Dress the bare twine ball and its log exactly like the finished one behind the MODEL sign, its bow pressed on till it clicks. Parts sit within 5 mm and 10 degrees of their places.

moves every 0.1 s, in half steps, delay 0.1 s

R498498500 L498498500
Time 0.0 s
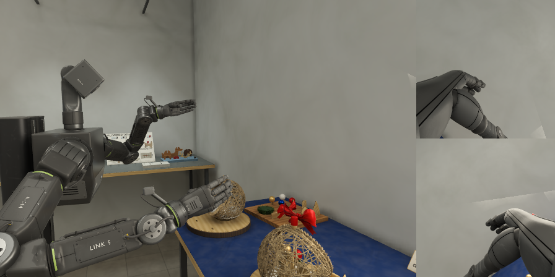C506 R499552441537491592584460462080t513490603i518589604m503590605r489590602l476588586e395573382 L476495576582491443446522419080t513510603i518411604m503411605r489410602l476412586e394556625

L502498508502498500500
L510500518503498497500
L524500542511494493500
L540502566516492490500
L554506590526488488500
L564510606536486485500e472500504
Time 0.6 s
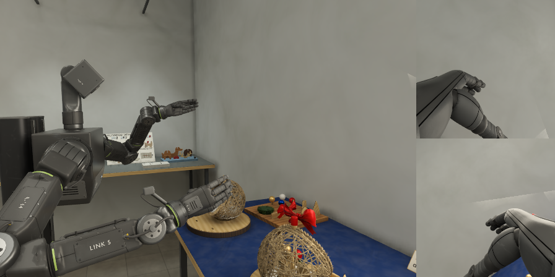C506 R499552441537491592584460462080t513490603i518589604m503590605r489590602l476588586e395573382 L479495581583491445448527419080t513510603i518411604m503411605r489410602l476412586e392557625

L568520615546486487500e471492507
L567532618555488489500e471482509
L562548613564490493500e468470512
L553560605569494498500e466456514
L542570593571496504500e469436516
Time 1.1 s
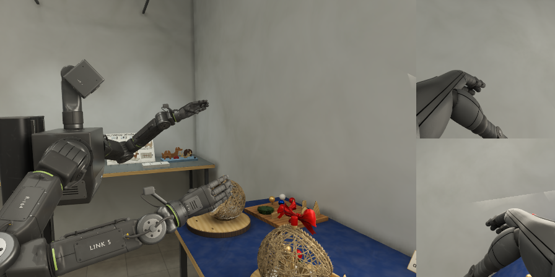C506 R499552441537491592584460462080t513490603i518589604m503590605r489590602l476588586e395573382 L494501604587503450458558430080t513510603i518411604m503411605r489410602l476412586e385553627

L531578579570500510500
L520580569567502515500
L506584562564506518500
R498500499 L497588558561506523500
L485600557560510529500
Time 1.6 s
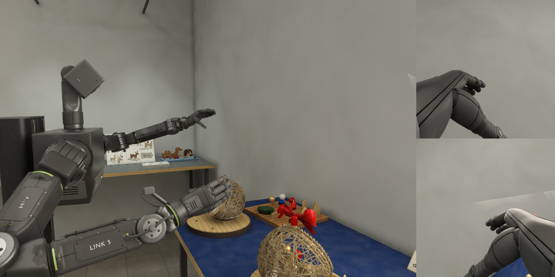C506 R499552441537491592584460462080t513490603i518589604m503590605r489590602l476588586e395573382 L501517619585531456452580464080t513510603i518411604m503410605r489410602l476412586e380538629

L477610553562512535500
L465618553561514541500
L457622551561514547500
L445620552559516550500
L434616553556516553500
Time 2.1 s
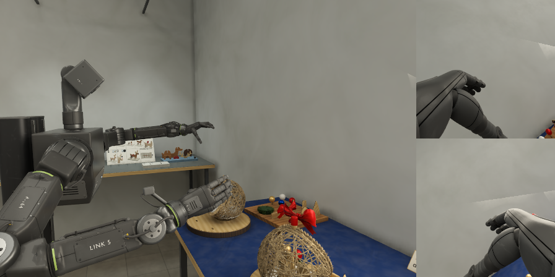C506 R499552441537491592584460462080t513490603i518589604m503590605r489590602l476588586e395573382 L495539629570564469432574501080t513510603i518411604m503410605r489410602l476412586e377535629

L424608553552516554500
L415598551550516556500
L405590551546516557500
L397580549542516558500
L396568545538514555500
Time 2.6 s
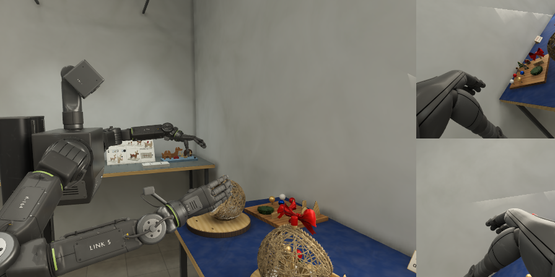C506 R499552441537491592584460462080t513490603i518589604m503590605r489590602l476588586e395573382 L479561640539592490413540530080t513510603i518411604m503410605r489410602l476412586e372535629

L399556540533512552500
L415542530526508541500
L435528521520506532500
L460516512
L479506505
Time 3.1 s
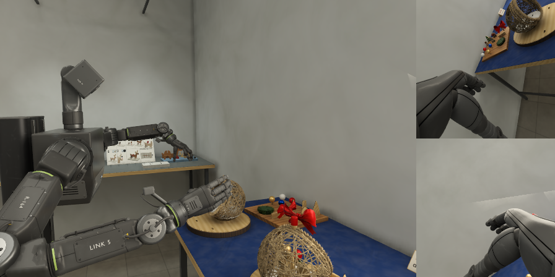C506 R499552441537491592584460462080t513490603i518589604m503590605r489590602l476588586e395573382 L461571647510599507409507540080t513510603i518411604m503410605r489410602l476412586e368535629

hold
hold
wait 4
L498496499
L497496497
hold
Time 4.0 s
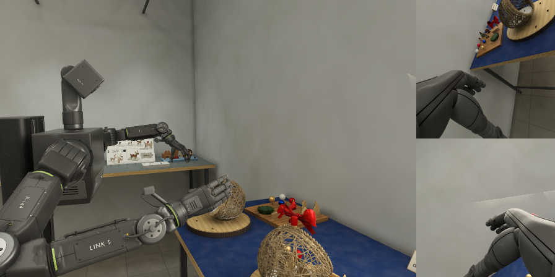C506 R499552441537491592584460462080t513490603i518589604m503590605r489590602l476588586e395573382 L459571648508599508409504541080t513510603i518411604m503410605r489410602l476412586e368535629

hold
hold
hold
B505499492
B515498477
B526496459
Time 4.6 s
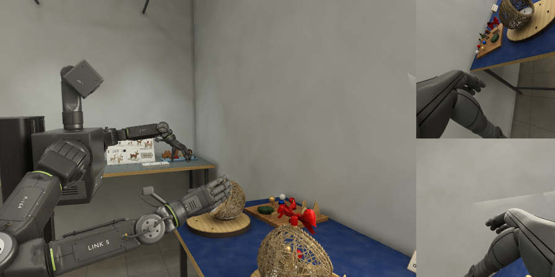C506 R498552438540491591582460460080t513490603i518589604m503590605r489590602l476588586e395573381 L465571645509599508410504544080t513510603i518411604m503410605r489410602l476412586e374535629

B534494445
B539492437
B541491434
B540492436
B534494444
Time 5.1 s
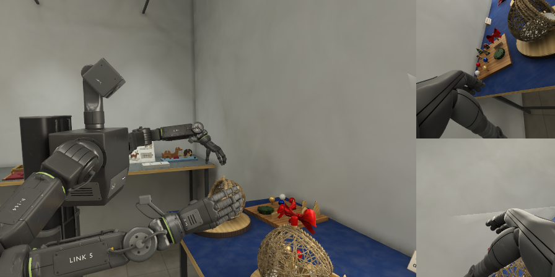C506 R504552412557491581573460444080t513490603i518589604m503590605r489590602l476588586e390573378 L512571623509599506421504561080t513510603i518411604m503410605r489410602l476412586e413535626

B526495458
B515497475
B507499488
B508502486
B517504471
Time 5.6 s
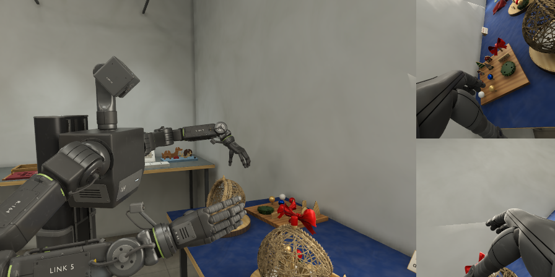C506 R503552397566491574566460436080t513490603i518589604m503590605r489590602l476588586e385573377 L535571606510599505428504569080t513510603i518411604m503410605r489410602l476412586e442536619

B528505453
B536505441
B540506435
B540506434
B536506439
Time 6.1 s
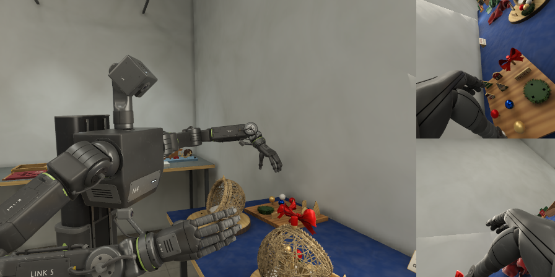C506 R500553379579491560552460425080t513490603i518589604m503590605r489590602l476588586e381573381 L572572577511599503443504582080t513510603i518411604m503410605r489410602l476412586e478535610

B530505450
B520503465
B510501483
hold
hold
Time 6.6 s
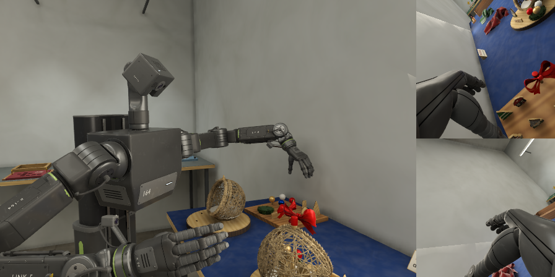C506 R495552367587491549542460418080t513490603i518589604m503590605r489590602l476588586e377573386 L593571553511599502455503589080t513510603i518411604m503410605r489410602l476412586e509536596

hold
hold
hold
hold
hold
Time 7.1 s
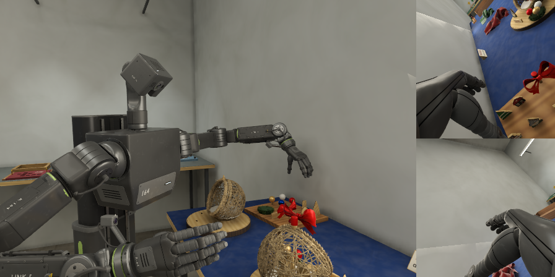C506 R495552367587491549542460418080t513490603i518589604m503590605r489590602l476588586e377573385 L593571554511599502454504589080t513510603i518411604m503410605r489410602l476412586e509535596

hold
hold
Li501500500r500513501l500504502
Li502500500m501500500r500537494l502524506
Lm502500500r502552471l505549493
Lr502540456l506549469
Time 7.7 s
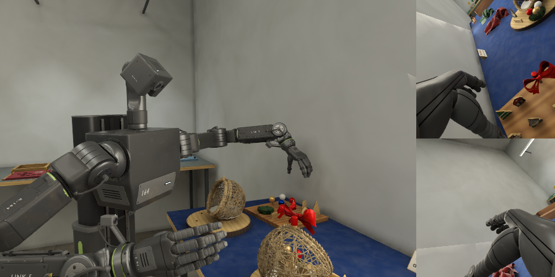C506 R495552367587491549542460418080t513490603i518589604m503590605r489590602l476588586e377573386 L593571554511599502454504589080t513510603i519411604m504410605r489437600l477428591e509535596

Ll504528462
Ll501506472
Lr500500497
Lt500499500i500504501m500502500r500500496l500500495
L503506497t500493501i500510501m500507500
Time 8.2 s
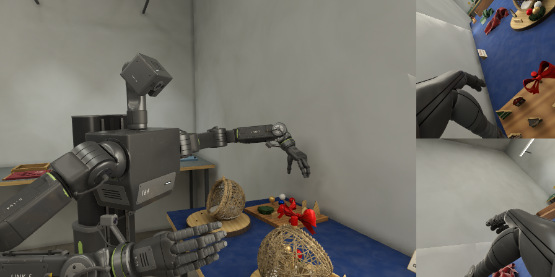C506 R495552367587491549542460418080t513490603i518589604m503590605r489590602l476588586e377573386 L593571554511599502454504589080t513511603i520411604m505411605r491466559l482467552e509535596

L513516493t500488501i500514501m500512500
L527534485t500485501i500512500m500512500
L542554480t500487500i500511500m500512500
L555570473t500488500i500511500m500512500
L561582471t500487500i500511500m500512500
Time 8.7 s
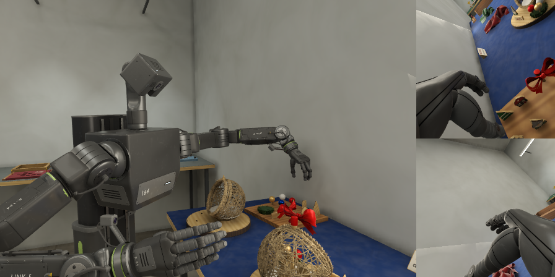C506 R495552367587491549542460418080t513490603i518589604m503590605r489590602l476588586e377573385 L598577551511599501455504589052t513493605i520430606m505427605r491466556l482468550e515536592

L556582475t500487500i500512500m500512500
L544578479t500490500i500506500m500511500
L530562487t500497500i500505500m500505500
L517544494i500501500
L508526498t500496499i500504499m500502499r500500499
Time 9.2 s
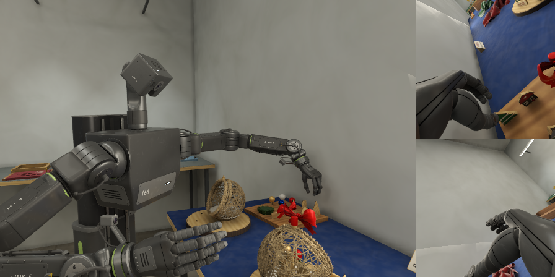C506 R495552367587491549542460418080t513490603i518589604m503590605r489590602l476588586e377573386 L607592547511599501455504589024t513480605i520443606m505442605r491466556l482468550e523538585

Lt500499500i500501500m500501500r501500500
Lt500497499i500502499m500502499r500500499
L498500500t500500501i500499500m500500501r500500501
Lr499500500
Lt500501500
hold
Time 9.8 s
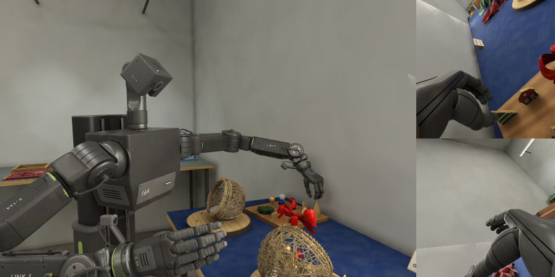C506 R495552367587491549542460418080t513490603i518589604m503590605r489590602l476588586e377573386 L608594547511599502454504589022t513478605i520444605m505443606r491466555l482468550e524538584

L498506500500498500500m500500499
L500518500r501500500
L502536500
L506554501
L507564503
L507568503
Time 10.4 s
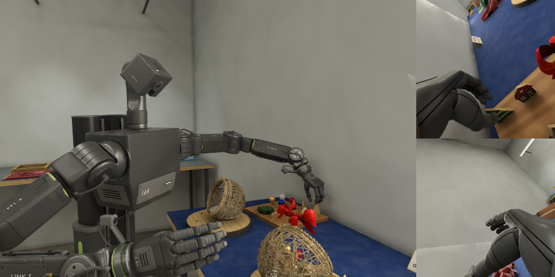C506 R495552367587491549542460418080t513490603i518589604m503590605r489590602l476588586e377573386 L609602547511599502454504589022t513478604i520444605m505443605r492466556l482468550e526541582

L504560501
L502550501
L502534500
L500524500
L500512500
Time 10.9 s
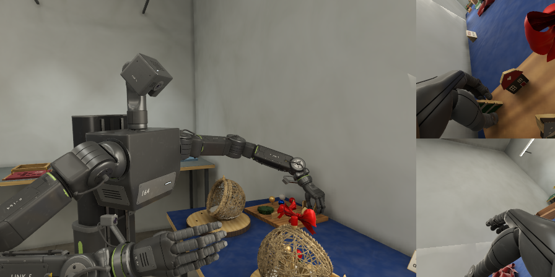C506 R495552367587491549542460418080t513490603i518589604m503590605r489590602l476588586e377573386 L610611547511599502454504589022t513478604i520444605m505443605r492466556l482468550e528544579

hold
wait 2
Lt500499500i500501500m500501500
Lt500496500i500504500m500504500
hold
Lt500496500i500504500m500504500
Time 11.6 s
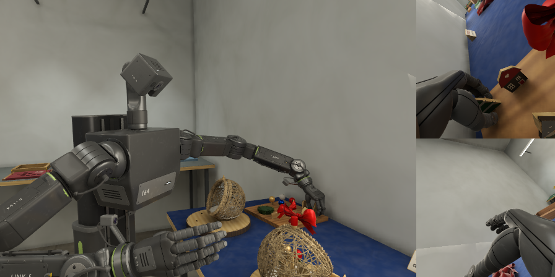C506 R495552367587491549542460418080t513490603i518589604m503590605r489590602l476588586e377573386 L610612547511599502454504589020t513477604i520445605m505444605r492466556l482468550e528545579

Lt500496500i500504500m500504500
Li500504500m500504500
Lt500497500i500505500m500504500
Lt500496500i500505500m500504500
Li500505500m500504500
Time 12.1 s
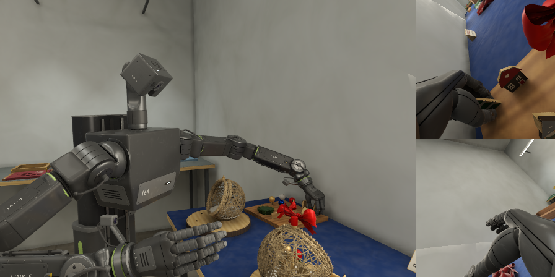C506 R495552367587491549542460418080t513490603i518589604m503590605r489590602l476588586e377573386 L610612547511599502454504589007t513471604i520452605m505451605r492466556l482468550e528545579

Lt500496500i500505500m500504500
Lt499500500i500501500m500501500
Lt500493497i499504498m500502498r500500499
Lt501486495i498507497m500505497r500500498l501499498
Lt502480492i498510496m499508496r500500497
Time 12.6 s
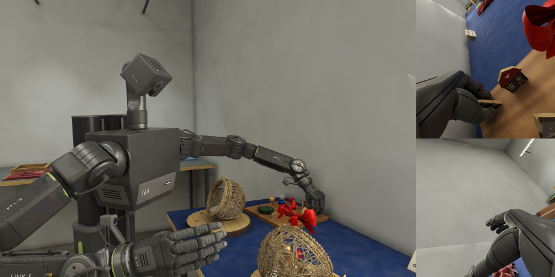C506 R495552367587491549542460418080t513490603i518589604m503590605r489590602l476588586e377573386 L610612547511599502454504589002t513469604i520454606m505454605r492466555l482468550e528545579

Lt502482493i498510496m499508496
Lm499509496r500500498l500500498
L498494500r500500498
L498490500i497511496r500500498l500500498
L498482500r500500498l500500498
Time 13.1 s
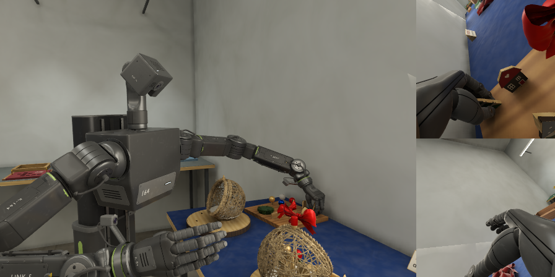C506 R495552367587491549542460418080t513490603i518589604m503590605r489590602l476588586e377573386 L610612547511599502454504589001t513468604i521455606m505454605r492466551l482467546e528545579

L498474500
L498468500i496510495r499500498l500499498
L496468501
L498472499
L498480500t503482493r500499499l500499499
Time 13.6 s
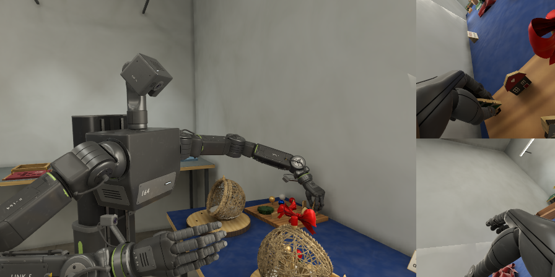C506 R495552367587491549542460418080t513490603i518589604m503590605r489590602l476588586e377573386 L610608547511599502454504589001t512468604i519455605m505454605r492466549l482466544e527543580

hold
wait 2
Lr500499499
hold
L498498499
L497492497500500498500
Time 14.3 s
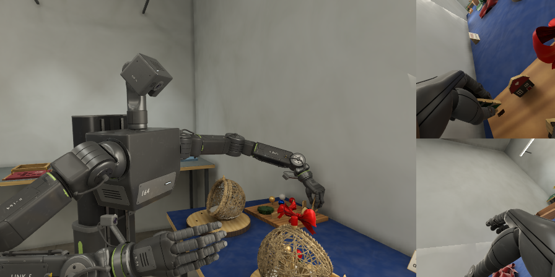C506 R495552367587491549542460418080t513490603i518589604m503590605r489590602l476588586e377573386 L610605547511599502454504589001t512468604i519455605m505454605r492465547l482465543e527542581

L498482490495502495500
L499464478487504487500
L497444462477506479500
L496424441465508467500
L495408427455508459500
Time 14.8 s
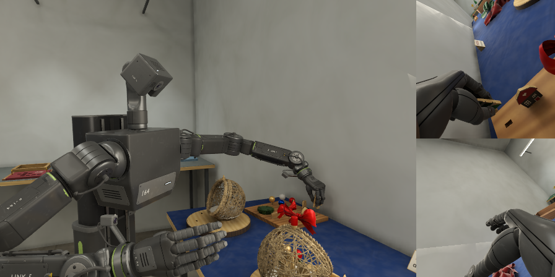C506 R495552367587491549542460418080t513490603i518589604m503590605r489590602l476588586e377573386 L610598542520598491457517589001t512468604i519455605m505454605r492465547l482465543e524541584

L491396418450504454500
L488390414448500453500
L484384413448494455500
L482382416450490461500
L476380417453484468500
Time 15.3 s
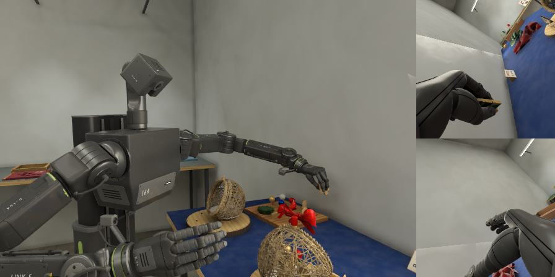C506 R495552367587491549542460418080t513490603i518589604m503590605r489590602l476588586e377573386 L609577524548579462468556576001t512468604i519455605m505454605r492465547l482465543e517540590

L472380418458478477500
L470394425467478489500
L468410434477480499500
L470424441485484506500
L468426442490484509500
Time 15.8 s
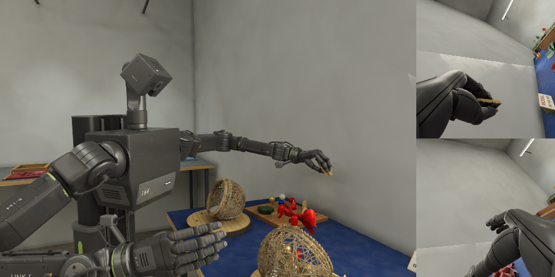C506 R495552367587491549542460418080t513490603i518589604m503590605r489590602l476588586e377573386 L605557510560565454464574558001t512468604i519455605m505454605r492465547l482465543e515539592

L463426439495488515500
L457434438501490522500
L458448446506494523500
L463464457509498520500
L476478475
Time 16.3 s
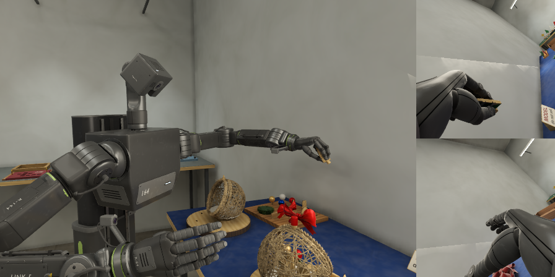C506 R495552367587491549542460418080t513490603i518589604m503590605r489590602l476588586e377573386 L598545499555572458452569555001t512468604i519455605m505454605r492465547l482465543e518534590

hold
hold
hold
hold
hold
B499498503
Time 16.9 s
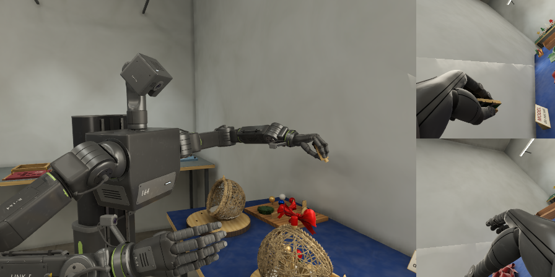C506 R495552367587491549542460418080t513490603i518589604m503590605r489590602l476588586e377573386 L596544497553574459450566556001t512468604i519455605m505454605r492465547l482465543e519534589

B498492510
B496485520
B494477529
B492470538
B491464547
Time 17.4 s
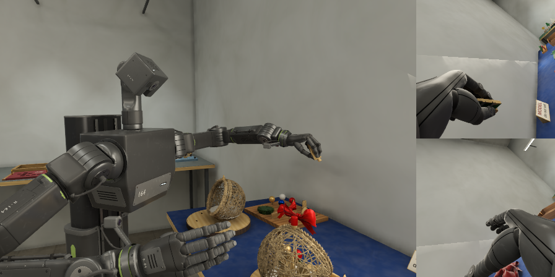C506 R499552366582491556548460422080t513490603i518589604m503590605r489590602l476588586e380573374 L589544504556574463446566552001t512468604i519455605m505454605r492465547l482465543e504534589

B490459555
B490453561
B489448567
B488444572
B487441577
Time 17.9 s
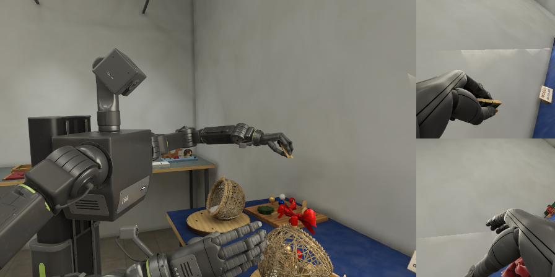C506 R510552364567491574565460436080t513490603i518589604m503590605r489590602l476588586e393573345 L566544520563574477435566538001t512468604i519455605m505454605r492465547l482465543e464534582

B487438580
B487437582
B487436582
B487437582
B487438581
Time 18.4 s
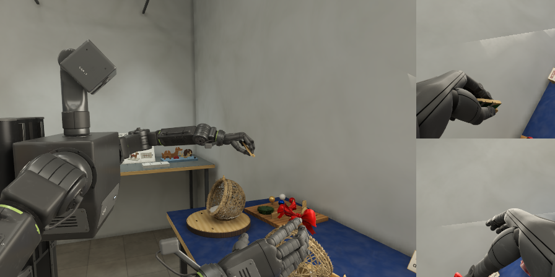C506 R525552366542491590582460458080t513490603i518589604m503590605r489590602l476588586e419573312 L532544530567574497427566517001t512468604i519455605m505454605r492465547l482465543e416534560

B487439579
B487442575
B488446570
Lt502483493i499510496r500499500 B489450565
B490455558
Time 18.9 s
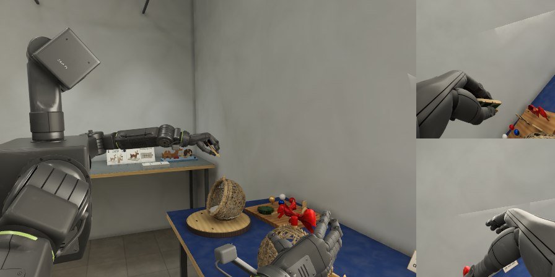C506 R537552370516491598590460482080t513490603i518589604m503590605r489590602l476588586e450573290 L500543531565574516425566496001t512468604i519455605m505454605r492465547l482465543e380534528

B491461551
B492468543
B493474534
B495481525
B497488516
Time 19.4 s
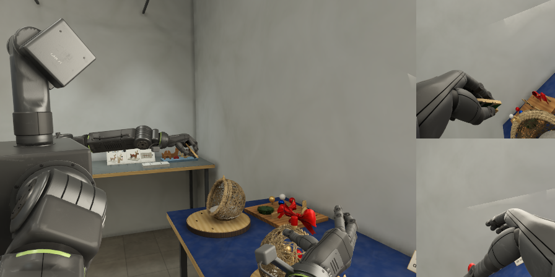C506 R544552375501491600592460495080t513490603i518589604m503590605r489590602l476588586e469573283 L483543528562574525427566485001t512468604i520455605m505454605r492464547l482465543e364534507

hold
hold
R497498503
hold
hold
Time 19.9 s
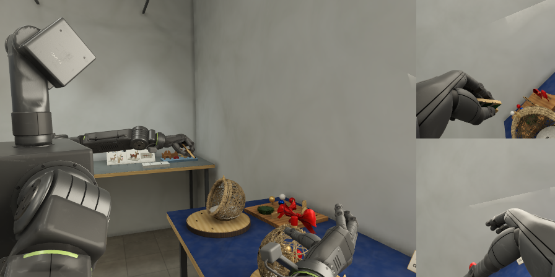C506 R544552376500491600592460496080t513490603i518589604m503590605r489590602l476588586e470573282 L481544528562574526427566484001t512468604i520455605m505454605r492464547l482465543e363534506

hold
hold
hold
L508510498504504501500
L518522496509510502500
L535546494515516503500
